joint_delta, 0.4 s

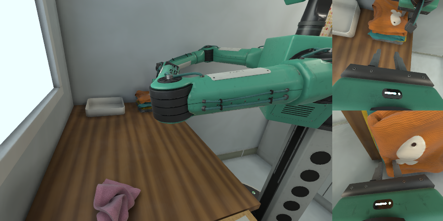R joints 89 34 -105 84 68 -84 -73, 704 -273 865, 20 -37 -91, 80 60 -6, 28. L joints 78 27 -86 103 61 -54 29, 626 -50 938, 39 -51 -76, -80 -61 0, 39. Torso joints 611. Base. Camera 346 763 1227, 25 -88 -41, -95 -30 8

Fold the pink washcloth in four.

R520504486511517493502500 L503500504501504496499500 T495 B500500500
